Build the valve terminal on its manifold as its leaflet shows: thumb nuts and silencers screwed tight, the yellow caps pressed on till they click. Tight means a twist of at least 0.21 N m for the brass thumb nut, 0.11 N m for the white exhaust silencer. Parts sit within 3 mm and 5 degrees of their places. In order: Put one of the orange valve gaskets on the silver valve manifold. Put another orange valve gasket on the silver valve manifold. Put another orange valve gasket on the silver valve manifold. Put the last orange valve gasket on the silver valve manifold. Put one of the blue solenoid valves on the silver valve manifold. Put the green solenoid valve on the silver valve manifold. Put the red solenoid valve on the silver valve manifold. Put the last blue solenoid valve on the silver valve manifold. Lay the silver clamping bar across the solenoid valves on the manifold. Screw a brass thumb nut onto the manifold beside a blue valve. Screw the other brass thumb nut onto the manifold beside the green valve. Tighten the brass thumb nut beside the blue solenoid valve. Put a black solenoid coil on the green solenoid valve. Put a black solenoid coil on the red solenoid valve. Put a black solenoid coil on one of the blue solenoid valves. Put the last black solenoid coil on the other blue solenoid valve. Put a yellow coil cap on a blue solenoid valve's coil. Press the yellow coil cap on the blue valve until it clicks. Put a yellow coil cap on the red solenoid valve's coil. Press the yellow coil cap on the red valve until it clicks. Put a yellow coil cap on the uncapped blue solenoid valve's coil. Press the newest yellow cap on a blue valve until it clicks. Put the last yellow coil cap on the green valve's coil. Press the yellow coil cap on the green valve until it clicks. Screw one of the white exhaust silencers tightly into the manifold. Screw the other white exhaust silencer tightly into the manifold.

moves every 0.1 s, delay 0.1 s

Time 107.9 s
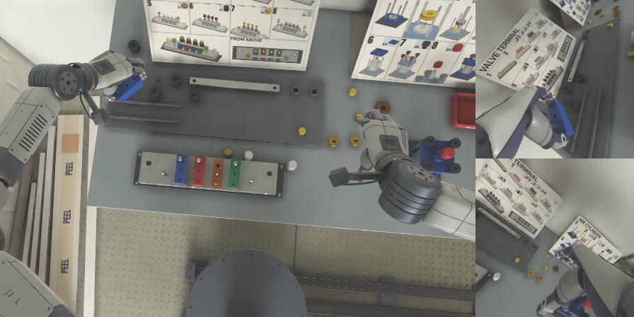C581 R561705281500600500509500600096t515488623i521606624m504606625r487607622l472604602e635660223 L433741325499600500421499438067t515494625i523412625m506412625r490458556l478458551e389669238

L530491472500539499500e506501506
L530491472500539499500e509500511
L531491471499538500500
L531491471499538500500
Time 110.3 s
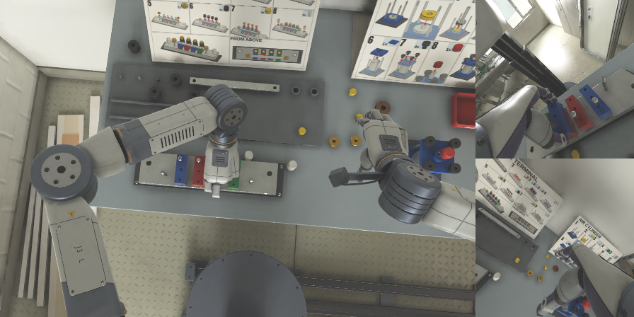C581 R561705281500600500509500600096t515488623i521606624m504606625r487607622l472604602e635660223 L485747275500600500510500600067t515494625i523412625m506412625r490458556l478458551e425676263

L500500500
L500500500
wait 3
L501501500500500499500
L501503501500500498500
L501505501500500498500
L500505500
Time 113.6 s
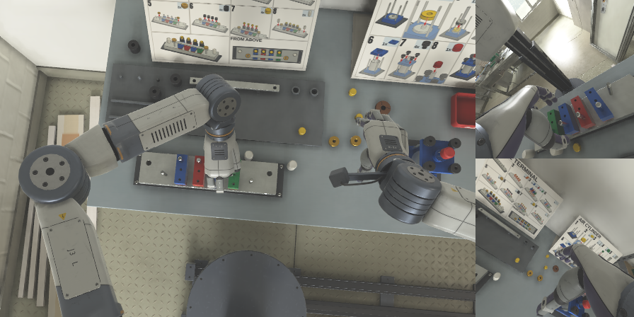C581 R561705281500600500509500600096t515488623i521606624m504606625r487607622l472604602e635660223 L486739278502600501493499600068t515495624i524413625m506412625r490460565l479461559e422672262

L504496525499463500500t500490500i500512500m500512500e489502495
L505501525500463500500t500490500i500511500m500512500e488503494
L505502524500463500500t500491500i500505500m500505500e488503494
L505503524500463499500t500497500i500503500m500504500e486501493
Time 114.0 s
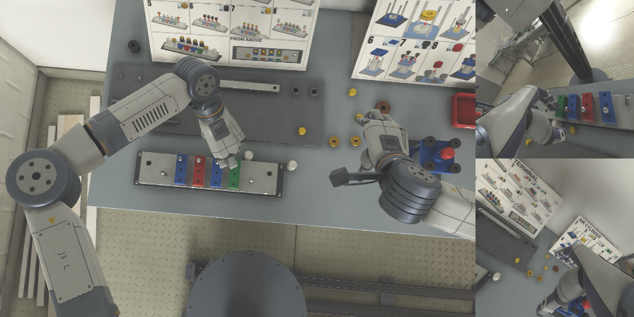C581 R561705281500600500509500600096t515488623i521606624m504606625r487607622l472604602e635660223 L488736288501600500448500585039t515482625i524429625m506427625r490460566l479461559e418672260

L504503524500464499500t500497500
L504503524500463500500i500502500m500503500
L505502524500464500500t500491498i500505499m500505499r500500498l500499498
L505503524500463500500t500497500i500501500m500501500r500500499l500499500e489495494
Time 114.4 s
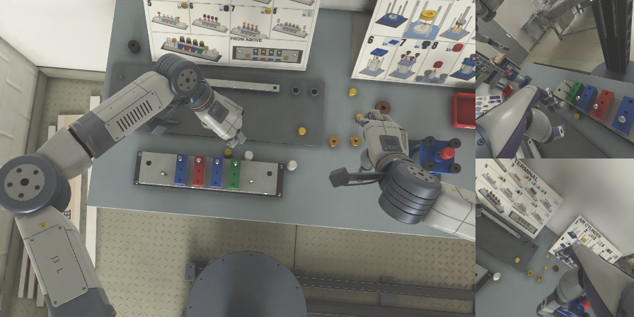C581 R561705281500600500509500600096t515488623i521606624m504606625r487607622l472604602e635660223 L490737297501600500414501551030t515477625i524432625m506431625r490460566l479461559e413672258

L505503524500463500500t499500500i500499500m500499500r500500501
L505502524500463500500i500497501r500500501
L505503524501464500500t500502500
L505503524501464500500e500486501
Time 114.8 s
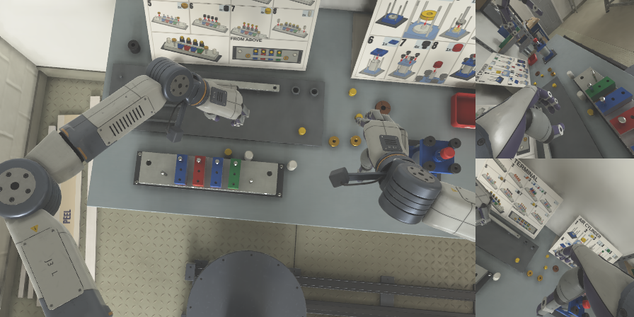C581 R561705281500600500509500600096t515488623i521606624m504606625r487607622l472604602e635660223 L492738306501600499400501503027t515474624i524432625m506432625r490460566l478461559e410671256

L505503524501464500500e503481503
L505502524500463500500e510475507
L505503524500464500500
L505501524500464500500e519478510
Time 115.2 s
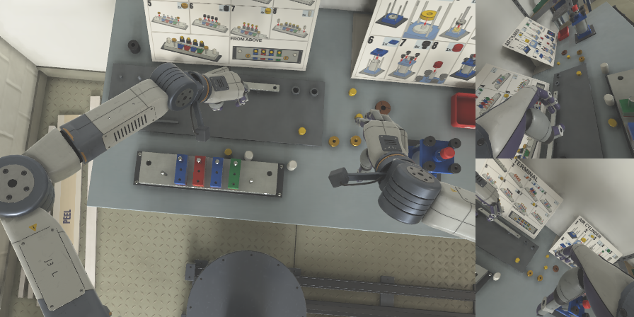C581 R561705281500600500509500600096t515488623i521606624m504606625r487607622l472604602e635660223 L493739316500600500410500457029t515475624i524431626m506432625r490460566l478460559e412664257

L505503523501465501500e518492509
L505504524501464501500e519500509
L505506525501463501500e523503510
L505513525500462500500
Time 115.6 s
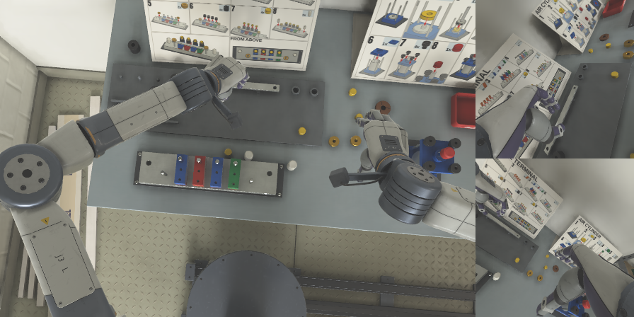C581 R561705281500600500509500600096t515488623i521606624m504606625r487607622l472604602e635660223 L495740325500600500439500421029t515475624i524431626m506432625r490460566l478460559e418660261

L505522524500463501500
L504533519501470501500
L503540513501480501500
L500537507501489501500e520524504
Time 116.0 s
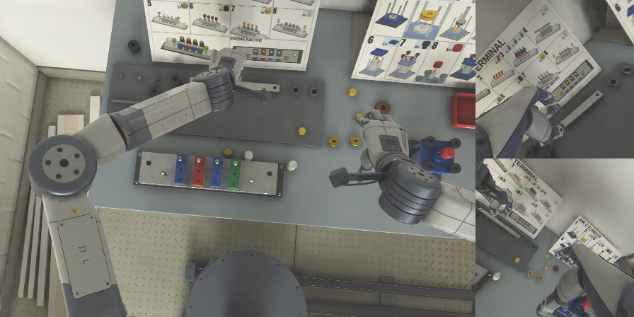C581 R561705281500600500509500600096t515488623i521606624m504606625r487607622l472604602e635660223 L497747334500600500481500402029t515475624i524431626m506431625r490460566l478460559e430666265

L500528503e514515502
L500515501
L500507499500500500500
hold
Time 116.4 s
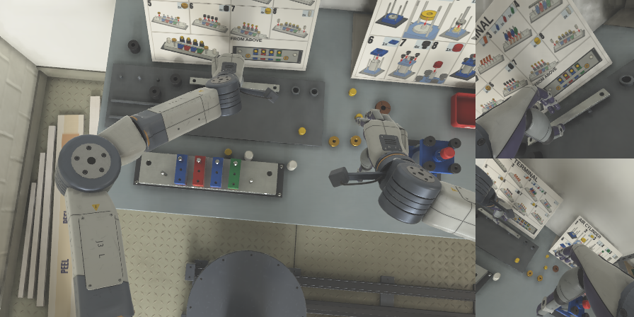C581 R561705281500600500509500600096t515488623i521606624m504606625r487607622l472604602e635660223 L497758336500600500491500400029t515475624i524431626m506431625r490460566l478460559e435672266

hold
hold
L499506500
L499512500
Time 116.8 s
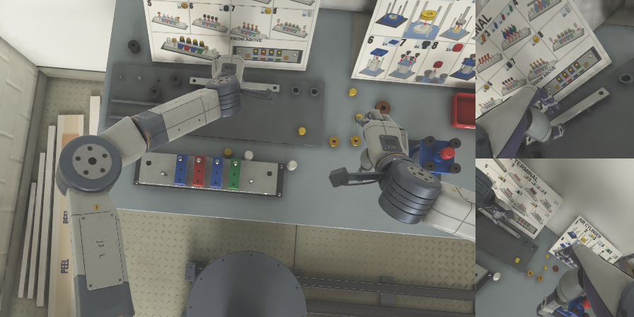C581 R561705281500600500509500600096t515488623i521606624m504606625r487607622l472604602e635660223 L497759335500600500491500400029t515475624i524431626m506431625r490460566l478460559e435673266

L499516499
L500514500t500495500i500506500m500505500
L500509500
Li500506500m500505500
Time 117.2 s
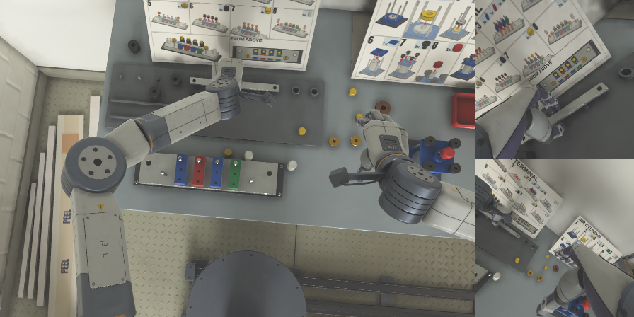C581 R561705281500600500509500600096t515488623i521606624m504606625r487607622l472604602e635660223 L497764335500600500491500400024t515473624i524434626m506434625r490460566l478460559e436676266

L500501500t500496500i500506499m500505500
Lt500497500i500507499m500505500
Lt500497500i500506500m500505500
Lt500497499i499502499m500501499
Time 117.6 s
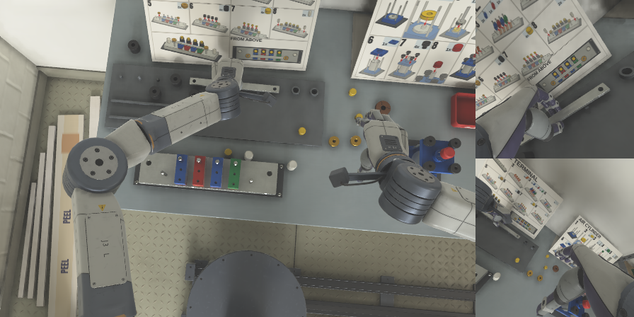C581 R561705281500600500509500600096t515488623i521606624m504606625r487607622l472604602e635660223 L497765335500600500491500400015t515470625i524440626m506439626r490460566l478460559e436677266

Lt501487496i499505498m500504498r500500498l501500498
Lt502479493i498508496m499508496r500500497
Lt502477492i498510496m499509496l501500497
Li498511496m499510495r500500497
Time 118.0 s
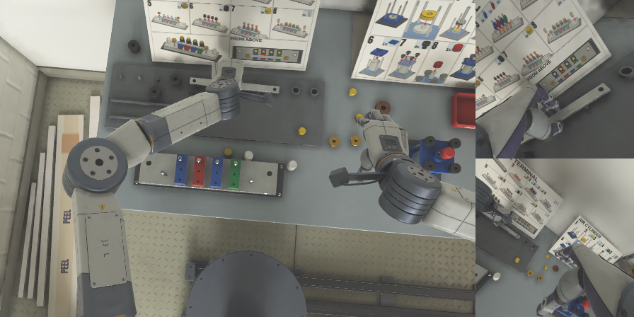C581 R561705281500600500509500600096t515488623i521606624m504606625r487607622l472604602e635660223 L497765335500600500491500400013t515468624i524440625m506440625r490460563l479460557e436677266

Lr500500497l500500498
L500497500l500500498
L500492500r500500497l500500498
L500482498
L498470495r500499497l500499498
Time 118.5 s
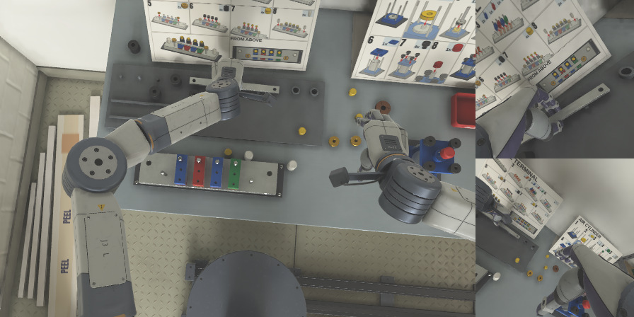C581 R561705281500600500509500600096t515488623i521606624m504606625r487607622l472604602e635660223 L497764335500600500491500400013t515468624i524440625m506440625r490460560l479460555e436676266

L496463488e483473499
L494463478
L492468469r500499498l500499498
L490475463499499500500
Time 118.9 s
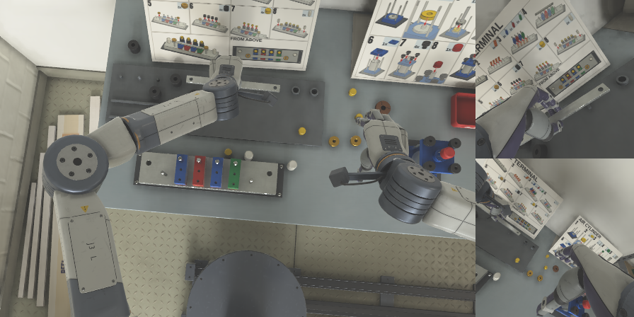C581 R561705281500600500509500600096t515488623i521606624m504606625r487607622l472604602e635660223 L496752331500600501491501400013t515468624i524440625m506440625r490459558l478459553e430668265

L488482459
L488487457m500510496r499498499e473489488
L488489455e474488488
L488490455e477491488
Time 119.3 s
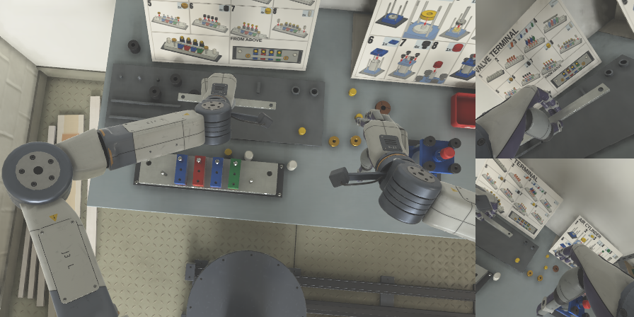C581 R561705281500600500509500600096t515488623i521606624m504606625r487607622l472604602e635660223 L491744316500600501492501400013t515468624i524440625m506440625r490458556l478459551e418662261

L488490455e476492487
L487491455e479495487
L488490456
L488491456
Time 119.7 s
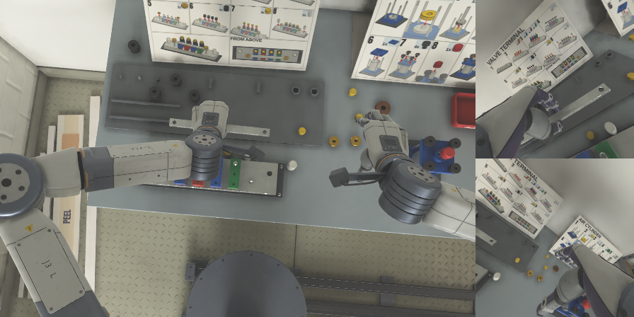C581 R561705281500600500509500600096t515488623i521606624m504606625r487607622l472604602e635660223 L487740299500600501492501400013t515468624i524440625m507440625r490457556l478458551e409659256

L488492456500499500500
L488495458e486499489
L490502463
L492511469
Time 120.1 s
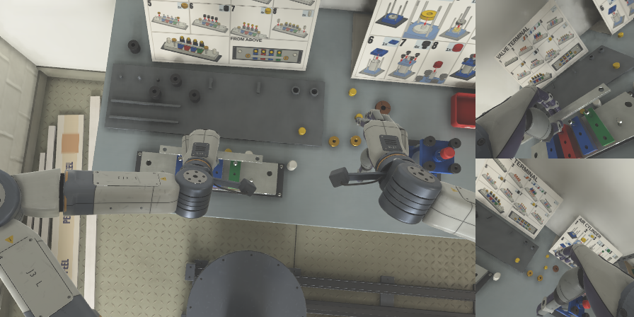C581 R561705281500600500509500600096t515488623i521606624m504606625r487607622l472604602e635660223 L482737282500600501493501400013t515468624i524440625m507440625r490457556l478458551e402659251

L494517478
L496517488
L499512496499500500500
hold
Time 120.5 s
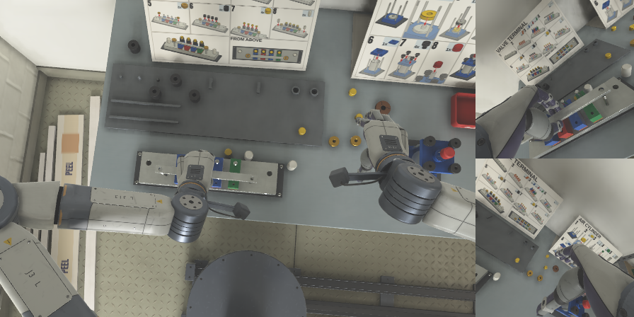C581 R561705281500600500509500600096t515488623i521606624m504606625r487607622l472604602e635660223 L480741273500600501493501400013t515468624i524440625m507440625r490457556l478458551e400663249

hold
hold
Lt504478492
hold
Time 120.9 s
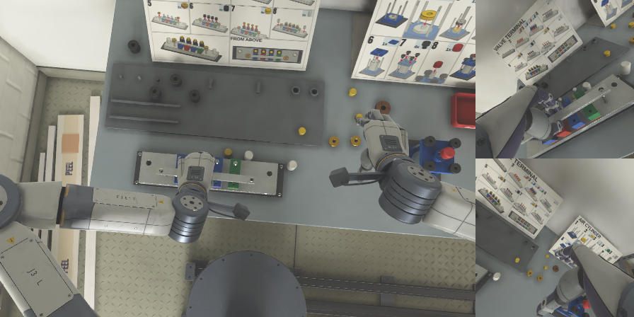C581 R561705281500600500509500600096t515488623i521606624m504606625r487607622l472604602e635660223 L480743272500600500493500400013t515468624i524440625m507440625r490457556l478458551e400664249

hold
hold
L500501500
L499502500500499501500
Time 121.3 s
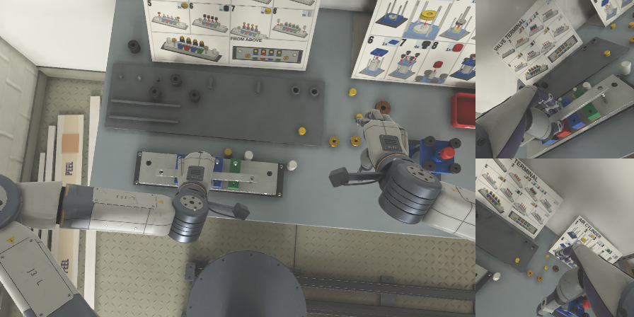C581 R561705281500600500509500600096t515488623i521606624m504606625r487607622l472604602e635660223 L480743272500600500493500400013t516468624i524440625m507440625r490457556l478458551e400664249

L499504500
L499505500
L500506500
L500506500
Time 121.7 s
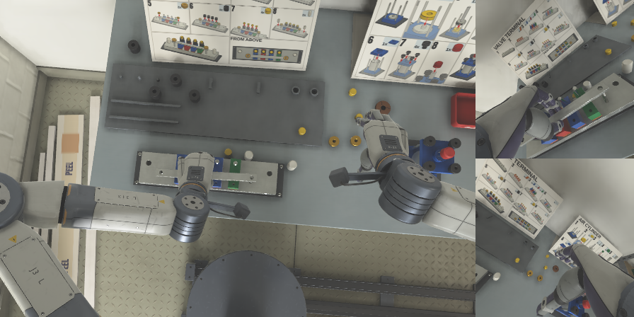C581 R561705281500600500509500600096t515488623i521606624m504606625r487607622l472604602e635660223 L479745272499600500494500400013t516468624i524440625m507440625r490457556l478458551e401664250

L500505500
L500499500
L500499500
hold
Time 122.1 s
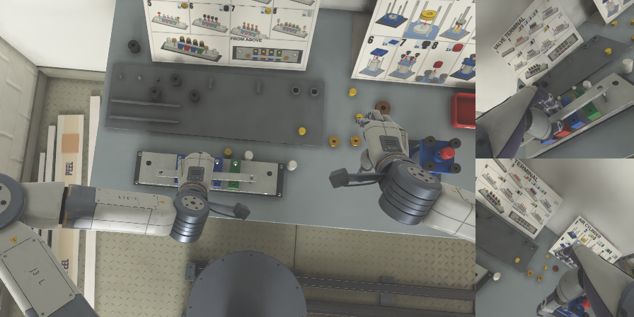C581 R561705281500600500509500600096t515488623i521606624m504606625r487607622l472604602e635660223 L480745272499600500493500400013t516468624i524440625m507440625r490457556l478458551e401665250

hold
hold
Lt502479492
hold
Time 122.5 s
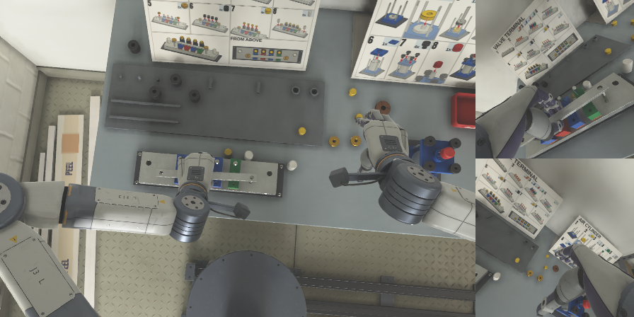C581 R561705281500600500509500600096t515488623i521606624m504606625r487607622l472604602e635660223 L480745272499600500494500400013t516468624i524440625m507440625r490457556l478458551e401665250

L500498500
L500497500
L500495500
L500496500
hold
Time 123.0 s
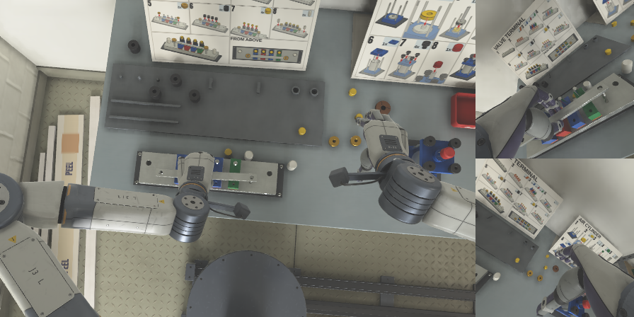C581 R561705281500600500509500600096t515488623i521606624m504606625r487607622l472604602e635660223 L480744272499600500493500400013t516468624i524440625m507440625r490457556l478458551e401665250

hold
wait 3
L500500500500502500500
L500499499500503500500
L500499499500503500500
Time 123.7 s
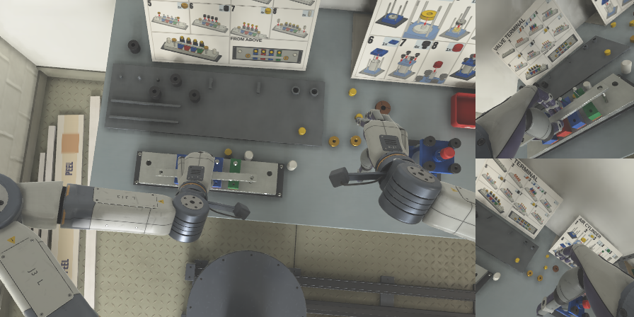C581 R561705281500600500509500600096t515488623i521606624m504606625r487607622l472604602e635660223 L480744272499600500492500400013t516468624i524440625m507440625r490457556l478458551e400664249

hold
L500500500
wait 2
L500501500t501479492
L500502500
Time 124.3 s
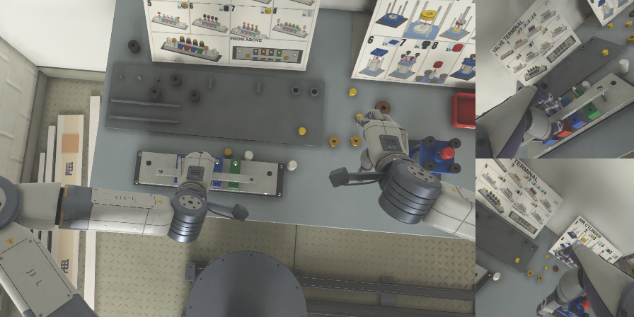C581 R561705281500600500509500600096t515488623i521606624m504606625r487607622l472604602e635660223 L480743272499600500490500400013t516468624i524440625m507440625r490457556l478458551e400664249

L500504500
L500505500
L500505500
L500505500
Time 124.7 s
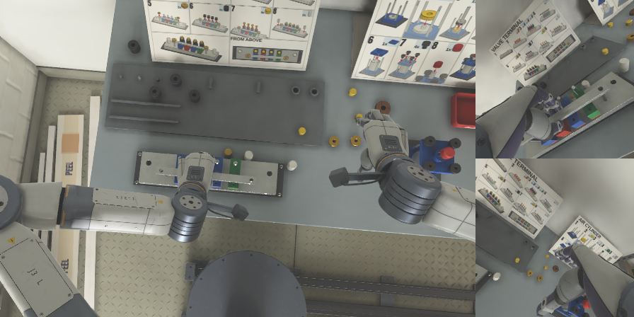C581 R561705281500600500509500600096t515488623i521606624m504606625r487607622l472604602e635660223 L480745272499600500490500400013t515468624i524440625m507440625r490457556l478458551e400665249

L500500500
hold
hold
hold
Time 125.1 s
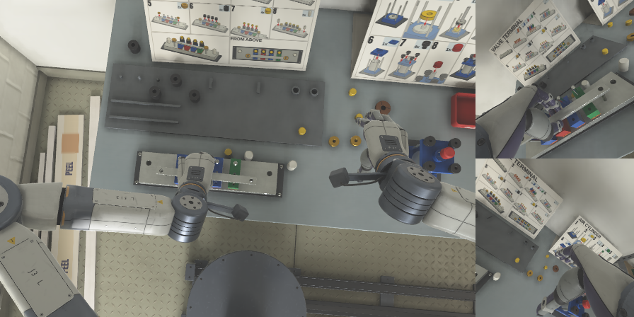C581 R561705281500600500509500600096t515488623i521606624m504606625r487607622l472604602e635660223 L480745272499600500490500400013t515468624i524440625m507440625r490457556l478458551e400665249

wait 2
L500499500
L500497500
L500496500
L500495500
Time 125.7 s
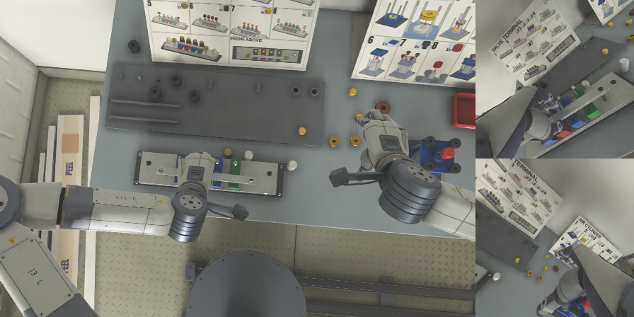C581 R561705281500600500509500600096t515488623i521606624m504606625r487607622l472604602e635660223 L480744272499600500490500400013t515468624i524440625m507440625r490457556l478458551e400665249

hold
hold
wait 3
L500500500500498500500
L500500500500497500500
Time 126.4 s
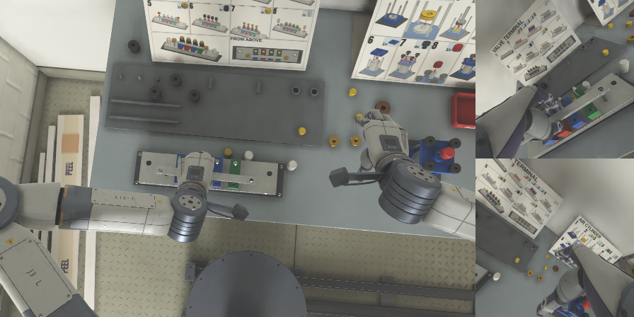C581 R561705281500600500509500600096t515488623i521606624m504606625r487607622l472604602e635660223 L480743272499600500490500400013t515468624i524440625m507440625r490457556l478458551e399664249

hold
hold
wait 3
L500500500
L500502500t503479493m498511495
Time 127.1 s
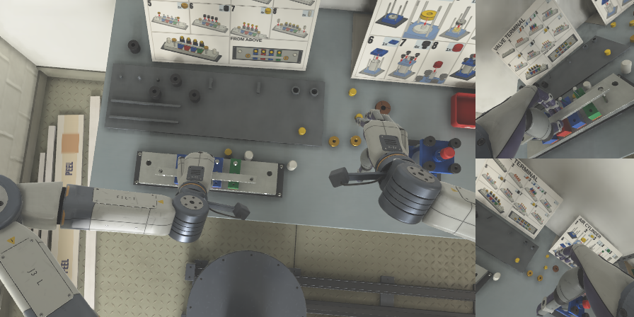C581 R561705281500600500509500600096t515488623i521606624m504606625r487607622l472604602e635660223 L480744272499600500493500400013t515468624i524440625m507440625r490457556l478458551e400665249

L500504500
L500505500
L500505500
L500505500
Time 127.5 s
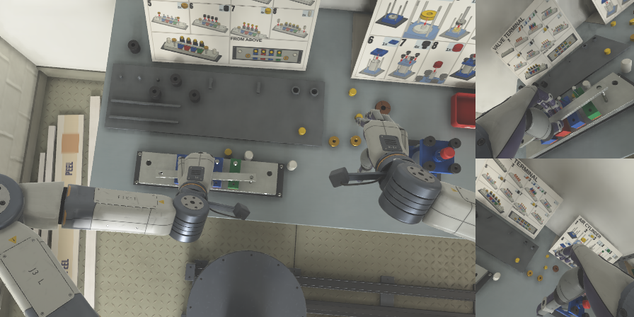C581 R561705281500600500509500600096t515488623i521606624m504606625r487607622l472604602e635660223 L480745272499600500493500400013t516468624i524440625m505441625r490457556l478458551e400666249

L500500500
hold
hold
Lt502478492m500509496
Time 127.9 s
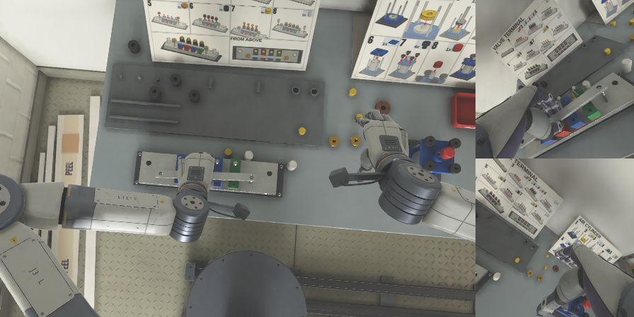C581 R561705281500600500509500600096t515488623i521606624m504606625r487607622l472604602e635660223 L480745273499600500493500400013t516468624i524440625m505441625r490457556l478458551e400666249

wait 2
L500499500
L500497500
L500496500
L500495500
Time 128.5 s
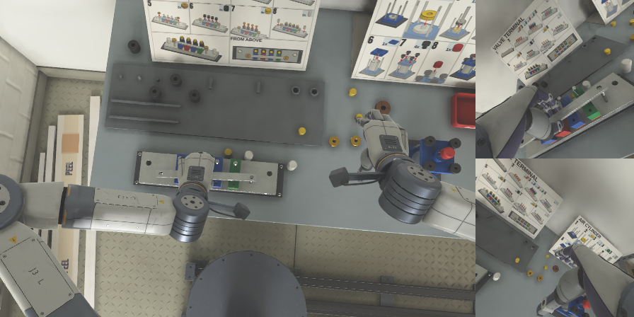C581 R561705281500600500509500600096t515488623i521606624m504606625r487607622l472604602e635660223 L480744272499600500493500400013t516468624i524440625m505441625r490457556l478458551e400666249

hold
hold
Lt501478492
hold
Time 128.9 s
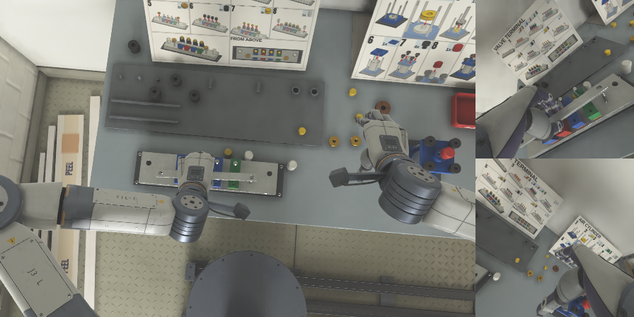C581 R561705281500600500509500600096t515488623i521606624m504606625r487607622l472604602e635660223 L480743272499600500493500400013t516468624i524440625m505441625r490457556l478458551e400665249

hold
L500500500500502501500
L500500500500504502500
L500500500500504501500
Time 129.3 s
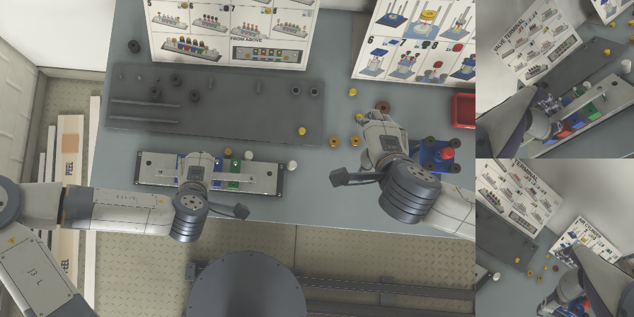C581 R561705281500600500509500600096t515488623i521606624m504606625r487607622l472604602e635660223 L480743272498600500491500400013t515468624i524440625m505440625r490457556l478458551e400665249

hold
hold
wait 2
L501499500500499500500
L501499499500498500500
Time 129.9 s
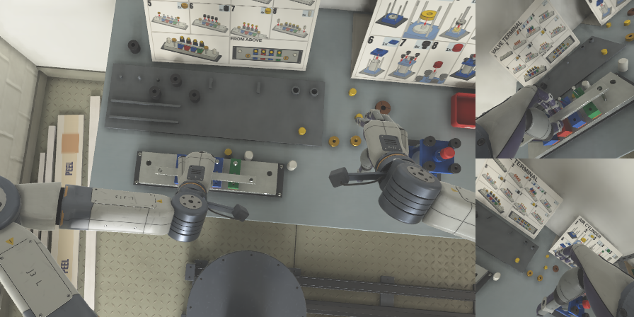C581 R561705281500600500509500600096t515488623i521606624m504606625r487607622l472604602e635660223 L480744272498600500489500401013t515468624i524440625m505440625r490457556l478458551e400665249

hold
hold
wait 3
L500501501
L500502501
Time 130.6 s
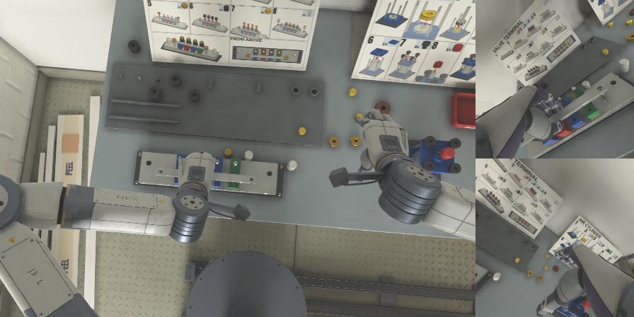C581 R561705281500600500509500600096t515488623i521606624m504606625r487607622l472604602e635660223 L480743272498600500490500400013t515468624i524440625m505440625r490457556l478458551e400665249

L500504500
L500505500
L500505500
L500505500
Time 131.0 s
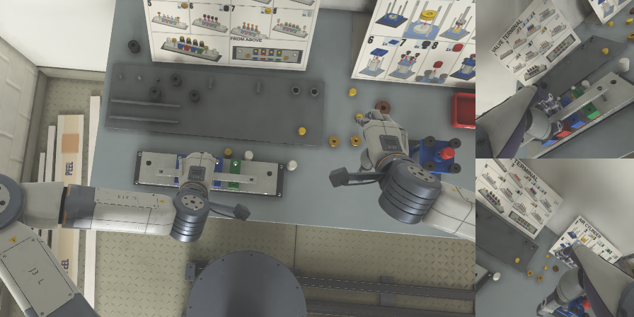C581 R561705281500600500509500600096t515488623i521606624m504606625r487607622l472604602e635660223 L480745272498600500490500400013t515468624i524440625m505440625r490457556l478458551e400666249

L500505499
L500505500
L500503500
hold
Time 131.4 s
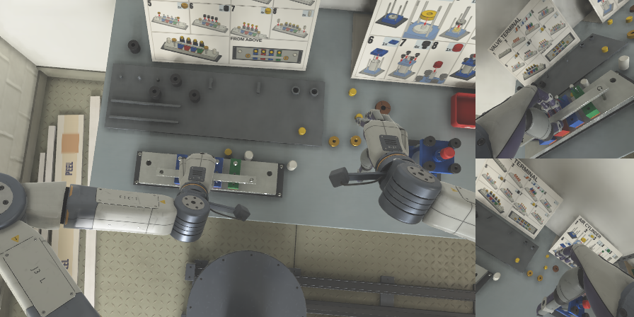C581 R561705281500600500509500600096t515488623i521606624m504606625r487607622l472604602e635660223 L480747272498600500490500400013t515468624i524440625m505440625r490457556l478458551e401667249

hold
L500500500
L500501500
L500503500501500500500
L500505499502500500500
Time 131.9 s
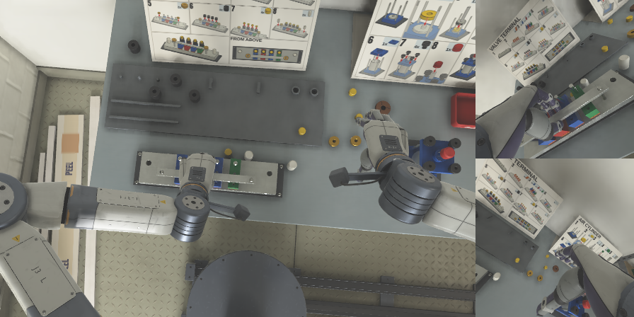C581 R561705281500600500509500600096t515488623i521606624m504606625r487607622l472604602e635660223 L480747272498600500490500400013t515468624i524440625m505440625r490457556l478458551e401668249

L500505499503500500500
L500505499504500499500
L500505499504500499500t500478492
L499505499503500500500e502503501
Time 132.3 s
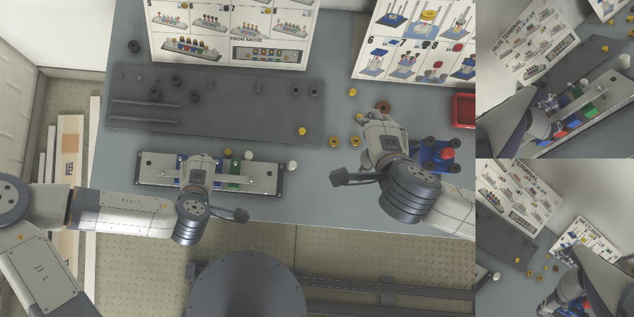C581 R561705281500600500509500600096t515488623i521606624m504606625r487607622l472604602e635660223 L480749272499600504490504401013t515468624i524441625m505440625r490457556l478458551e401670250

L499506499502500500500
L500500500499500500500
hold
hold
